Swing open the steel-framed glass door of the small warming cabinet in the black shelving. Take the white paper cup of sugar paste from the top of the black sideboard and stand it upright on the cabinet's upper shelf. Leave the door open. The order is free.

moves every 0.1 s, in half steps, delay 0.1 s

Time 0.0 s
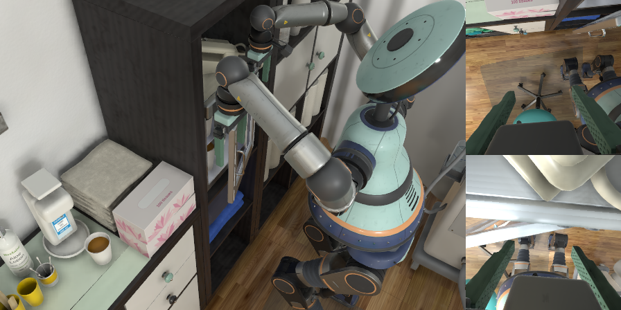C547 R525719520501600500554499584080e590672546 L504698433500600500554500584080e552667388

hold
R501500498 L495502496502500501500
R501500496502498501500 L488506493503502502500e488512486
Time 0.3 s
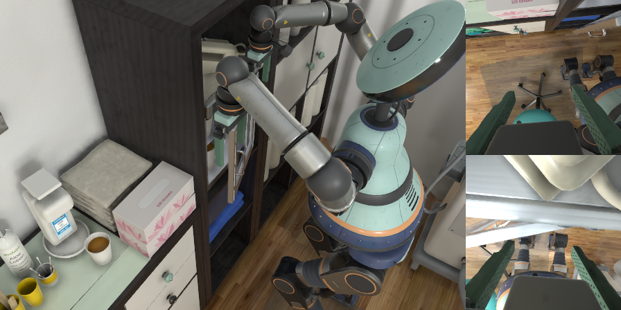C547 R525719520501600500554499584080e590672546 L504698433500600500553500584080e552667388

R504500488503496502500 L471514485505506507500e477528471
R508502483503496502500 L456524475508508512500e474540462
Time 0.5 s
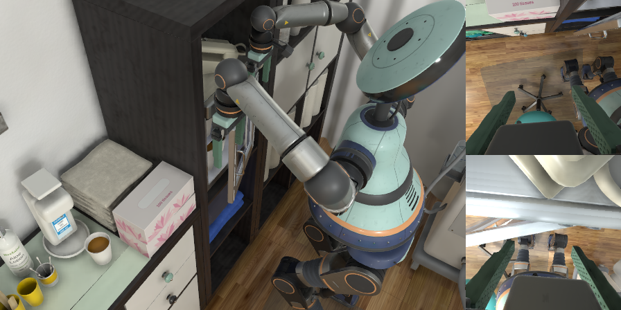C547 R525719519500600501553499585080e590672545 L501700431497600502555499583080e549670385

R511502476506494502500 L439532467513510516500e481546457
R512502469508492503500 L424538460516512518500e485550455
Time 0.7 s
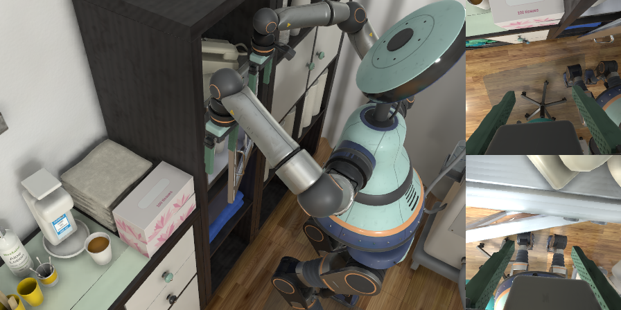C547 R526720517499600502552498586080e591671545 L496702429493600506557499582080e548673383

R510506462508488506500 L415544456519512521500e481560449
R506510457508486509500 L415546456521512522500e476570450
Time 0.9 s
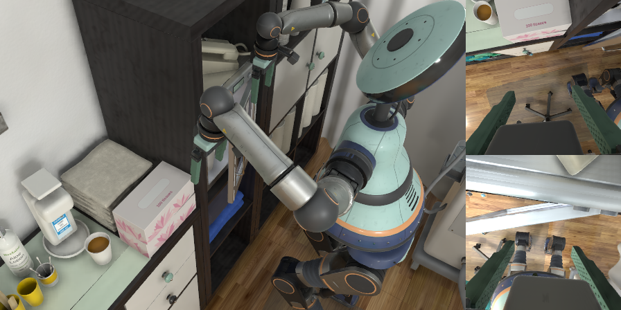C547 R527720513497600506549497587080e592670543 L488707424487598513561498579080e546678378

R503512454508484509500 L413550459521512522500e475578455
R499514450508484509500 L411552460521510522500
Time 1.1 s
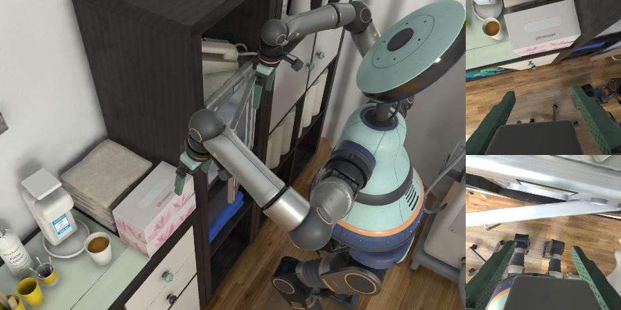C547 R528721508493599509544495590080e593669541 L478712419480596522565496576080e543686372

R492518453507482511500 L411552465520508523500
R487520452506482512500 L411552470518508522500
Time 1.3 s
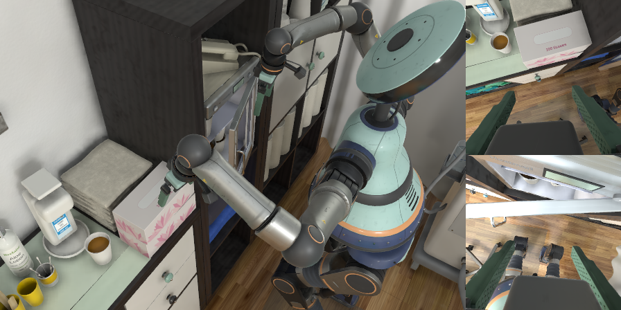C547 R528723503489599511538494592080e593668538 L468718415474592530568496573080e540695368

R482520452503482512500 L410554475518508522500
R479518450500482513500 L411556478520506523500
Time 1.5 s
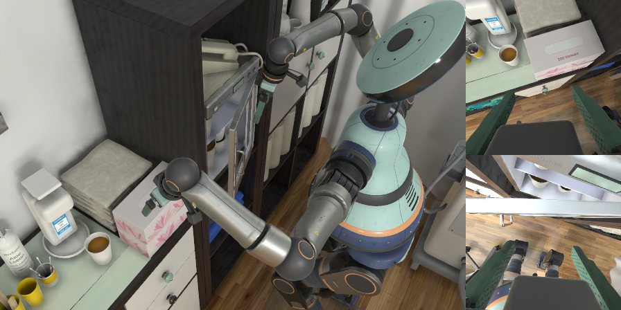C547 R526725497482598512530494595080e592668535 L456725411466585539572497570080e535709365

R479518450498482512500e492502478 L410556482520506523500e470582499
R480516451498482512500e492502478 L410556488518506522500e477554507
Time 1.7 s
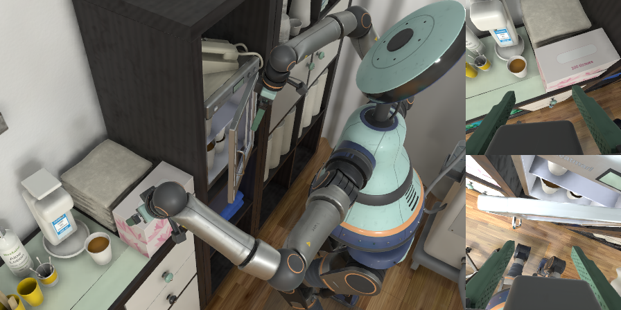C547 R524727492478597511525495597080e591668534 L449730410461580545573497568080e533714365

R484510456497484510500e492502481 L409556492518502522500
R487506459497486508500 L408554496518500522500
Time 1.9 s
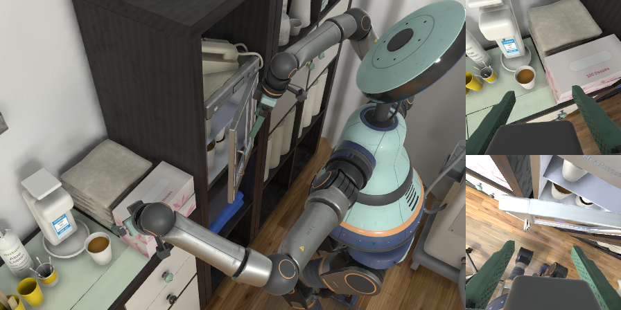C547 R521729486473596508518497598080e590669530 L437738408455572553575499566080e529723366

R493504464497490508500 L414548499514500521500
R495502471498492506500 L428540501512500517500e463554534
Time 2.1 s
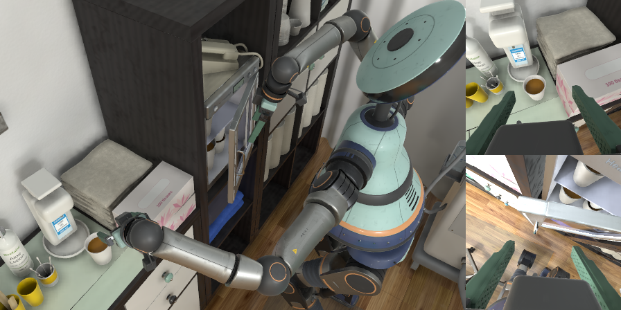C547 R520729482470595506514499599080e590669529 L428744408450565557575501566080e524731370

R498500480498494503500 L449526500507498513500
R498500486498496503500 L467516500504498508500
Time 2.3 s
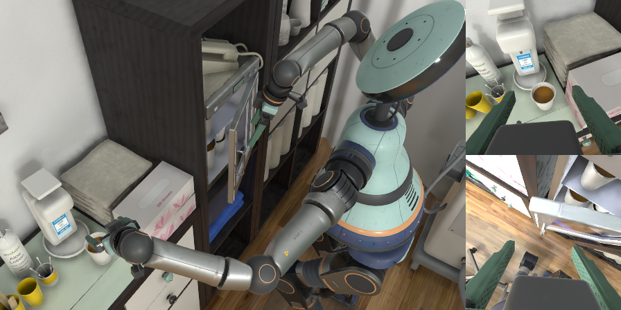C547 R520729479469595504511500599080e589669528 L422747408446561559575503566080e521735373

R499500492 L482508501
L494504501502500501500
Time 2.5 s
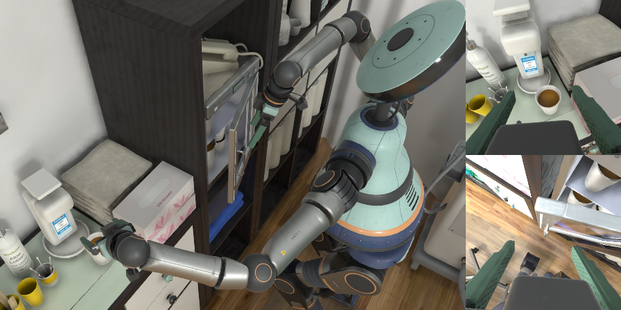C547 R520729479468595503511500599080e589669528 L420748408445559559575503566080e520736374

L500500500
hold
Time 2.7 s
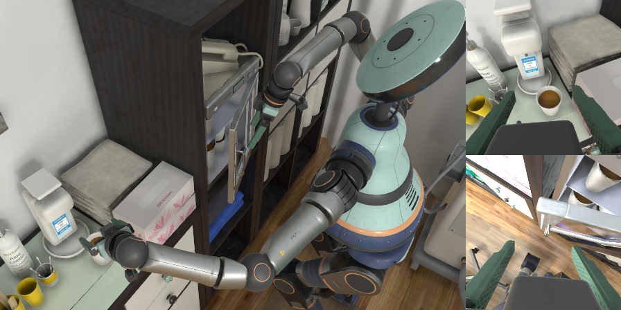C547 R520729478468595503511500599080e589669528 L419748408445559559575503566080e520736375

L500500500
R499504502 L500504500
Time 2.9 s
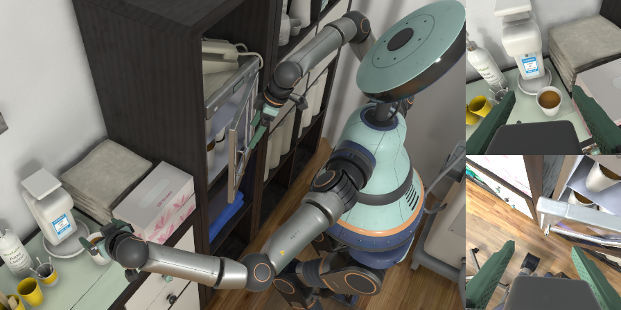C547 R520729478468595503511500599080e589669528 L419748408445559559575503566080e520736375

R500514500e500516500 L500514500e501512498
R500526500e501530498 L500526500e501528498
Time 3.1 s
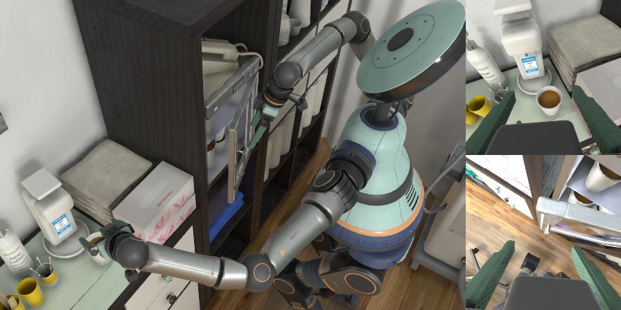C547 R520730478468595503511500599080e589669528 L419749408445559559575503566080e520736375

R500538500e501540498 L500538500e501540498
R500548500e499542502 L500546500e502544497
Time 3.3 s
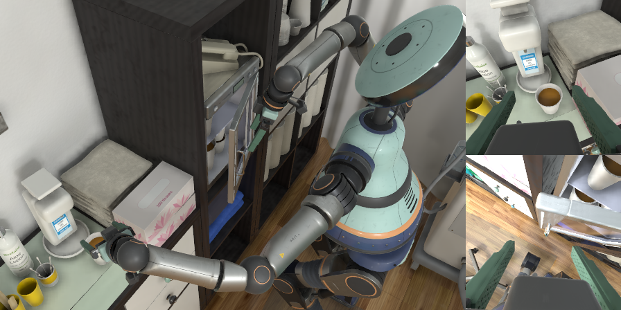C547 R520735478468595503511500599080e589674528 L419754408445559559575503566080e520741375

R500554500e496544502 L500554500e505544497
R500548500e499542502 L500548500e502542497
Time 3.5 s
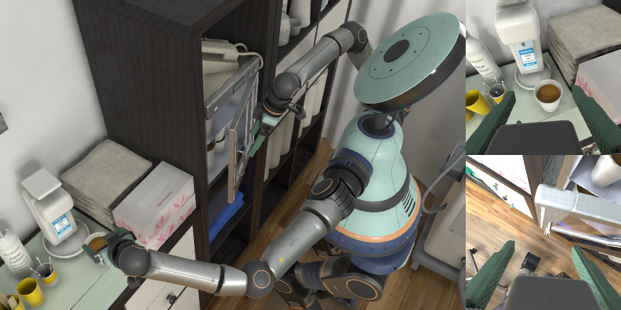C547 R520740478468595503511500599080e589677528 L419759408445559559575503566080e520744374

R500542500e500540500 L501540498e501542498
R500538500e500540500 L501538498e500540500
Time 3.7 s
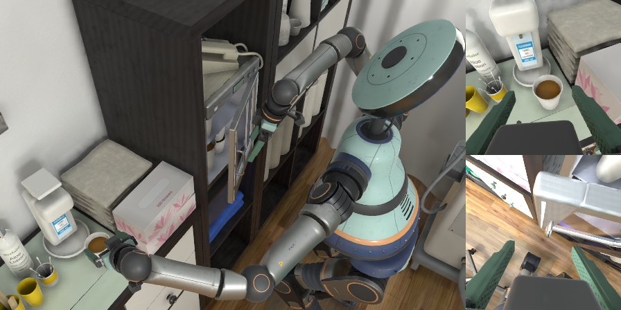C547 R520745478468595503511500599080e589682528 L419764408445559559575503566080e520748374

R500536500e501538498 L500538500e500538500
R500540500e500540500 L500540500e500540500
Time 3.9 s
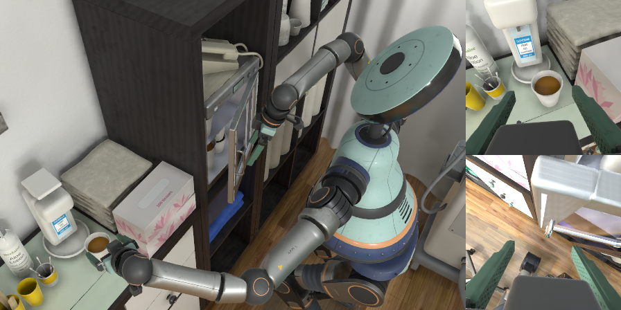C547 R520750478468595503511500599080e589688528 L419769408445559559575503566080e520755374

R500540500e500540500 L500540500e500540500
R500540500e500542500 L500540500e500542500
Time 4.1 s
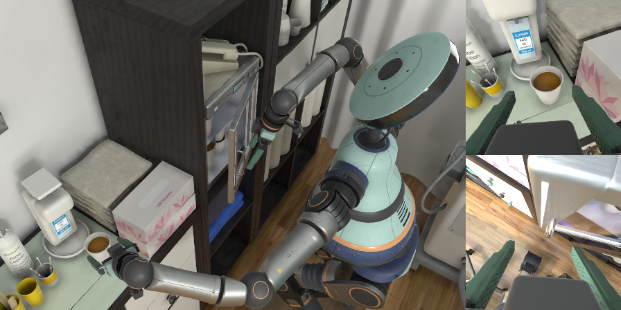C547 R520753478468595503511500599080e589690528 L419772408445559559575503566080e520757374

R500540500e500542500 L500540500e500542500
R500540500e500542500 L500540500e500542500
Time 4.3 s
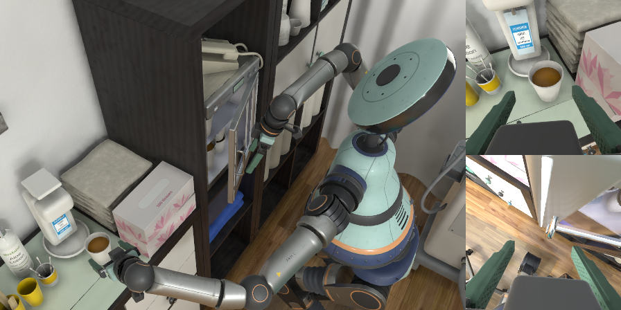C547 R520758478468595503511500599080e589695528 L419777408445559559575503566080e520762374

R502538501e500540500 L500538500e500540500
R502532501e501540498 L500532500e499540502
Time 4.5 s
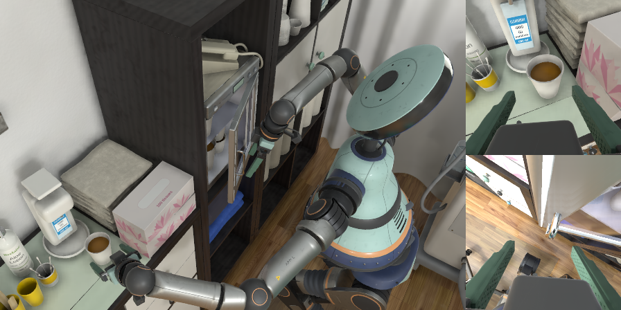C547 R520763479468595503511500599080e589702528 L419782408445559559575503566080e520769374

R500522500e502532497 L500522500e498532503
Le498516503
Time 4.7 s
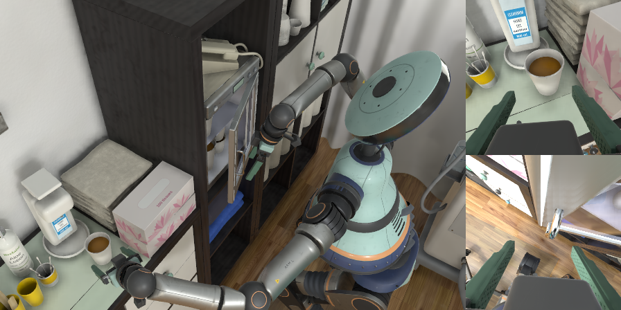C547 R520766479468595503511500599080e589704528 L419785408445559559575503566080e520771374

hold
hold
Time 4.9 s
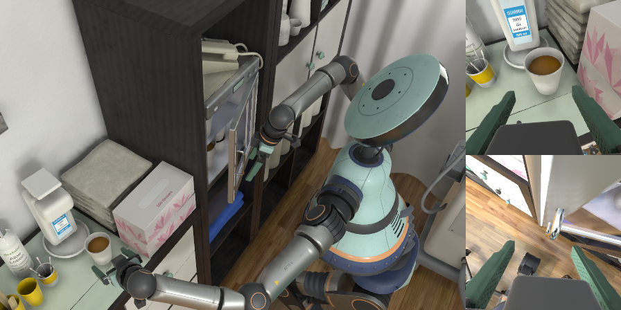C547 R520766479468595503511500599080e589706528 L419785408445559559575503566080e520773375

R500502500
hold
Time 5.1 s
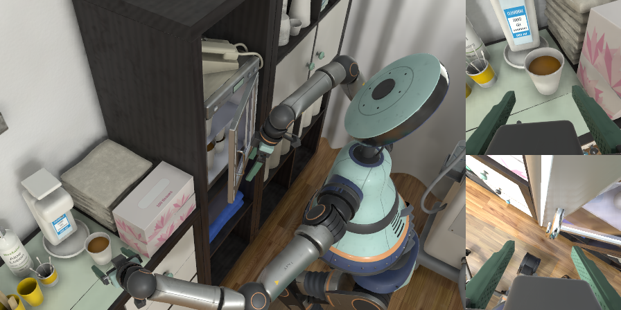C547 R520766479468595503511500599080e589706528 L419785408445559559575503566080e520773375

R500502500500500500481
R493508502
R486518504500500500463
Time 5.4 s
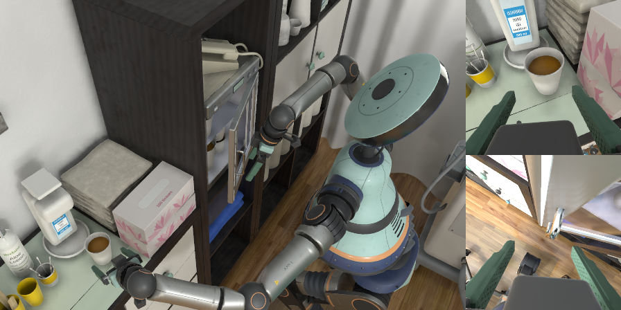C547 R520766479468595503511500599079e589706528 L419785408445559559575503566080e520773375

R479526507
R475528509500502500463
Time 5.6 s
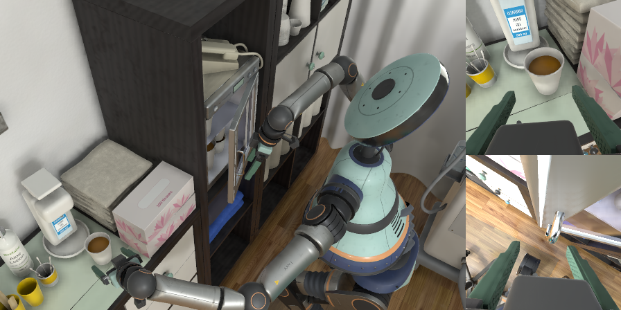C547 R519768479468595503511500599061e588706528 L419785408445559559575503566080e520773375

R478526508
R483520505
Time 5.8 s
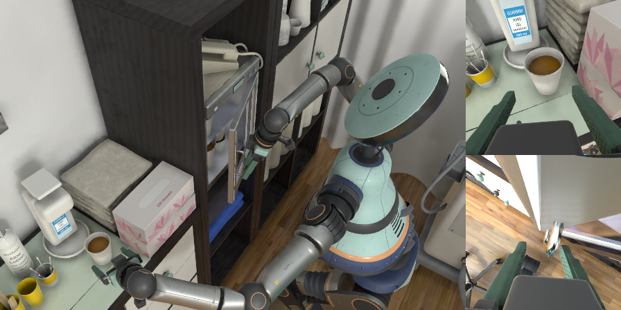C547 R516771480468595504511500599043e586708528 L419785408445559559575503566080e520773375

hold
hold
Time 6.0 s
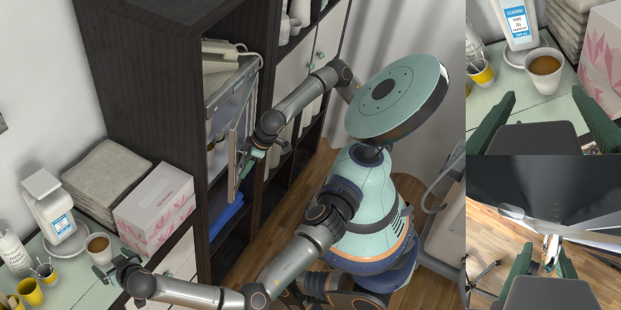C547 R514773480468595504512500599024e585710528 L419785408445559559575503566080e520773375

R500500500501500498476
hold
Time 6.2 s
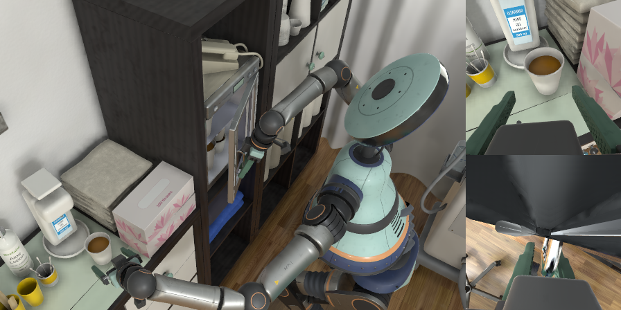C547 R514773480468595504511500599024e585710528 L419785408445559559575503566080e520773375

R500500500500500500500
hold
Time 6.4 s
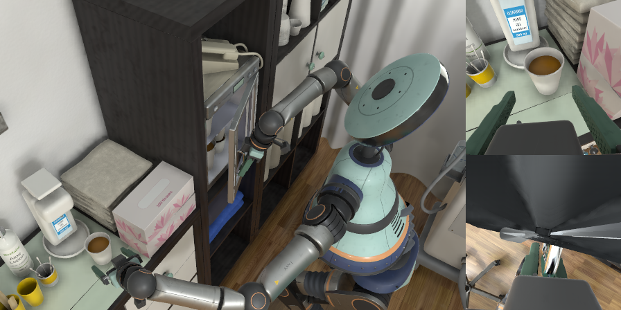C547 R514773481469595504512499599008e584710527 L419785408445559559575503566080e520773375

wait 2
R501500498 L499502502
R511500496500496500500 L494508508502500501500
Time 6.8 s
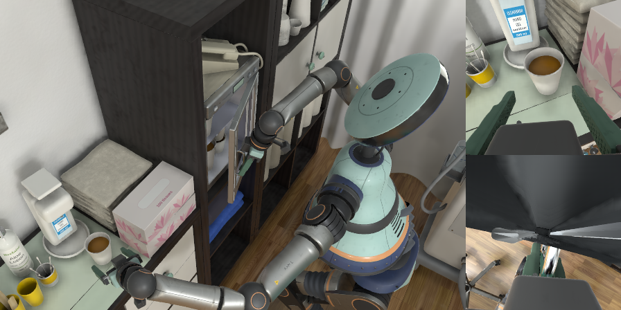C547 R514773481468595504512500599008e584710527 L419785408445559559575503566080e520773375

R525500494500492500500 L489514517503500502500
R545500492500484500500 L482524526508502503500
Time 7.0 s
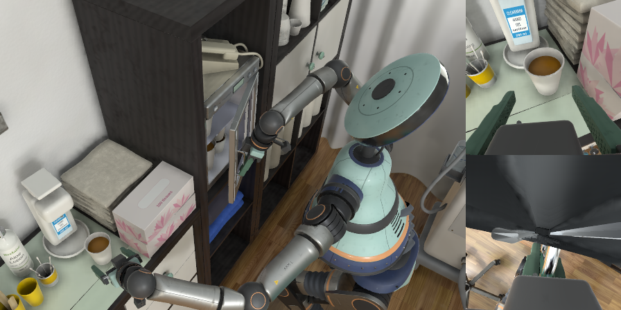C547 R515773481468595504510500599008e585709528 L419786409445559560575503566080e519773375

R565500493500480500500 L473532534511502506500
R579500497500476500500 L467536538514502508500
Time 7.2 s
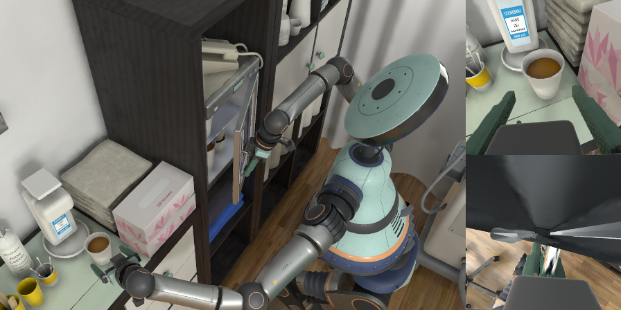C547 R521773480468595501501500600008e589707533 L416789413445555562576502565080e517777378

R588500501500472500500 L467532538514500508500
R591500508500470500500 L465526541514500511500
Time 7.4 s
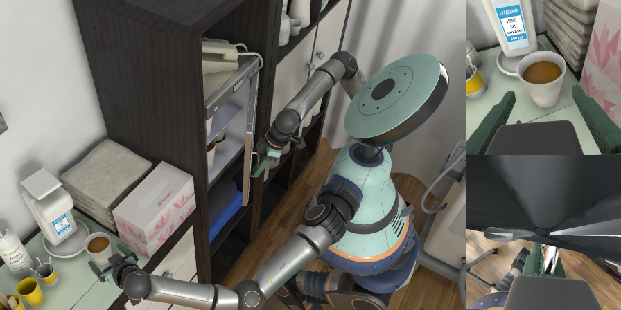C547 R527773480468595498494500600008e591705536 L413792416444552565576501565080e516779380

R590502515500470500500 L465520541514500511500
R588502521501472498500 L472514532511500509500
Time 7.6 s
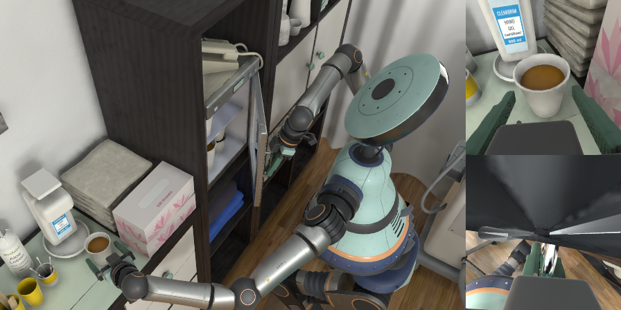C547 R537773481468595494482500598008e596704543 L410795421442546567576501565080e514782384

R587502528501472498500 L481506521508500506497
R587502536501470498500
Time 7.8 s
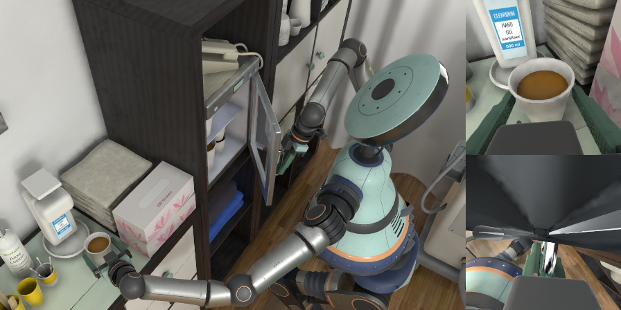C547 R546773483469595491471500596008e600704550 L407797424441541569576500565080e512784388

R583502540501470498500 L499500502
R578502546501470498500 L500500500500500500497
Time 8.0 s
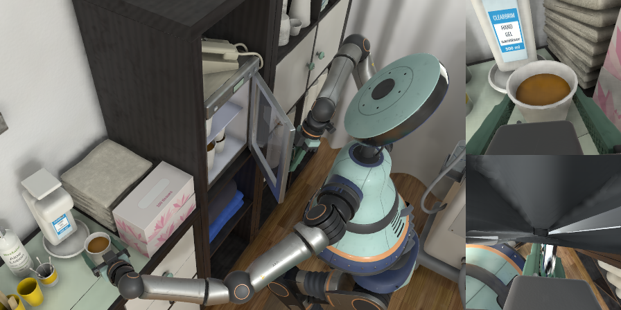C547 R555773487470595487460500591008e605705558 L405797426440539570576500565077e511785389

R576502552501470498500
R571502559501472498500 L500500500500500500497
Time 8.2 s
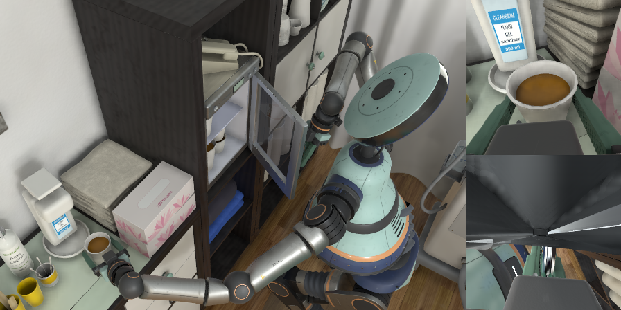C547 R564773492472595484449500586008e610709567 L405797426440539570576500565074e511785389

R564502561501472498500
R557502560500474500500 L501498498500500500497
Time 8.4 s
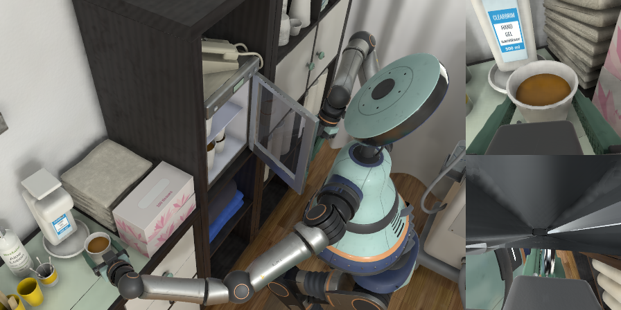C547 R571773498474595480439500579008e615715576 L405797426440539570576500565071e511785389

R546502554500478500500
R532502540500486500500 L501498498500500500497
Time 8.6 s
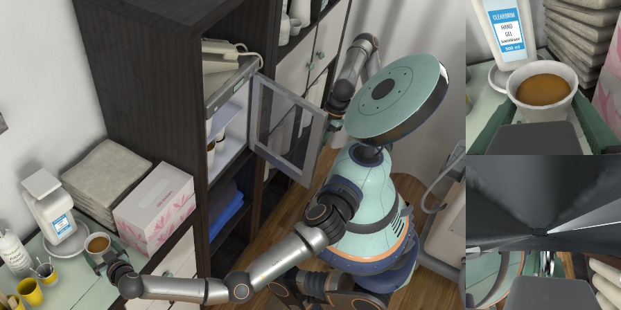C547 R578773507477595477429500571008e624724586 L405797426440539570576500565068e511785389

R521502525501492498500
L500500500500500500497
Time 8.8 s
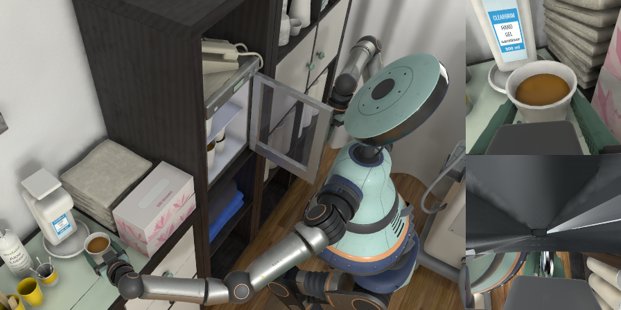C547 R580773510478595476426500567008e627727588 L405797426440539570576500565065e511785389

R508502503
hold
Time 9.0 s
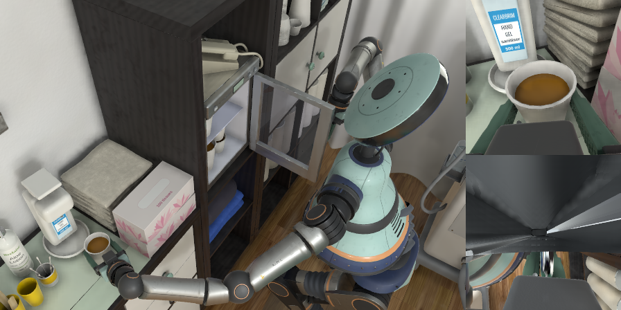C547 R581773511479595476425500566008e627728588 L405797426440539570576500565064e511785389

hold
R500500500500500500500
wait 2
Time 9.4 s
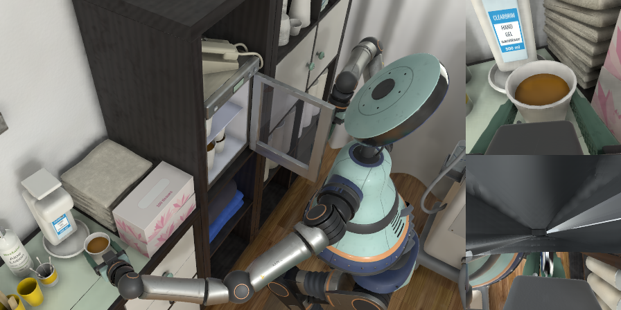C547 R581773511479595476425500566008e627728588 L405797426440539570576500565064e511785389

hold
R500500500500500500528 L500490500
L500478500
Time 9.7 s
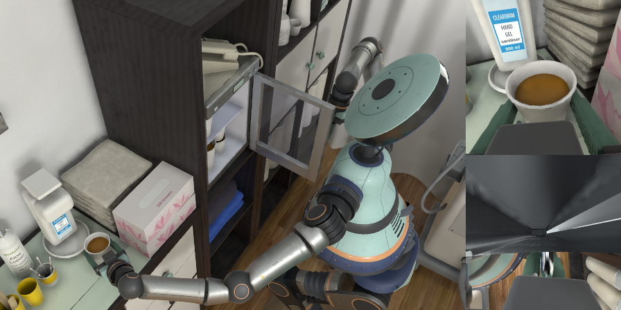C547 R581773511479595476425500566011e627728588 L405797426441539570576500565064e511785389

L501454496
L504436488500498500500
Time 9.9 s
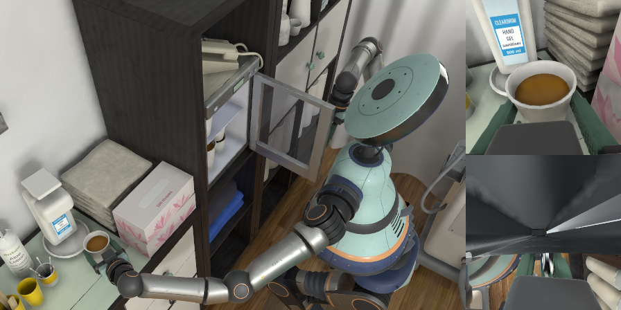C547 R581773511479595476425500566024e627728588 L405794426441539570576500565064e511784389

L512416479500494500500
R502500501 L520404472500494500500
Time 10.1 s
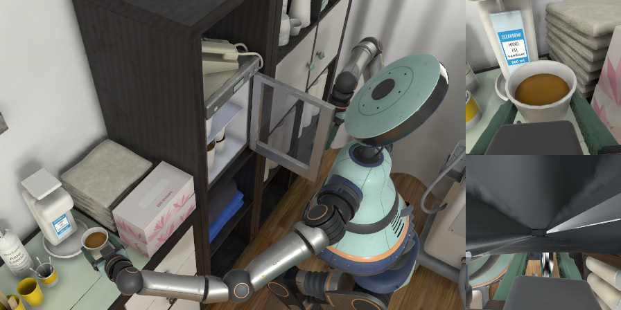C547 R581773511479595476425500566036e627728588 L406787424440539569575500566064e511781389

R509496505 L531402481500496500500
R514488511 L539400490500496500500
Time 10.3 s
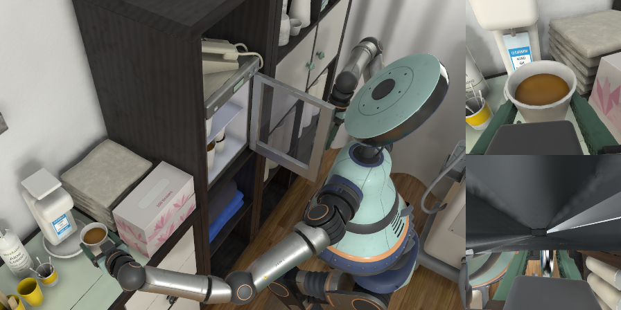C547 R581773511479595476425500566036e627728588 L408776421438539568574500567064e512778386

R521476522e517518511 L547402499502496501500
R524466531501502498540e518526516 L553404507
